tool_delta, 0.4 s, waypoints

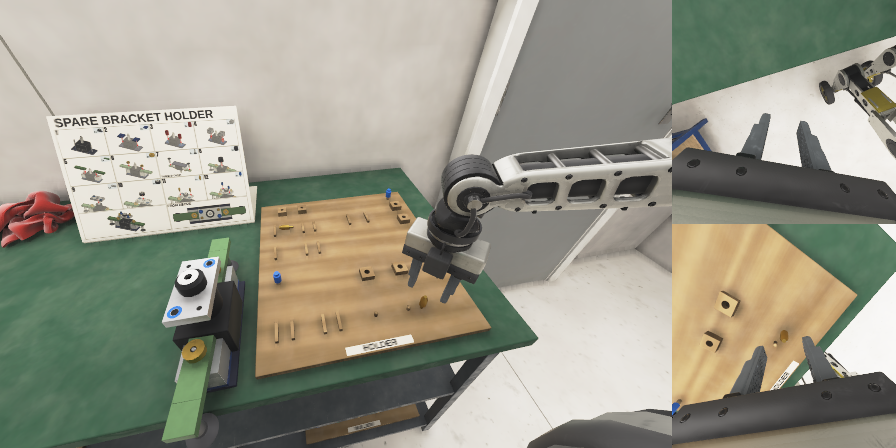R 164 380 277, -1 100 0, 83 1 -55, 48. L -495 281 2, 0 100 -1, 95 0 -31, 36. Base. Head -20 40. Camera 1259, 0 65 76, 100 0 0

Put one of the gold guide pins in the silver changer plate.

R500500501500500500479 L500500500 B500500500
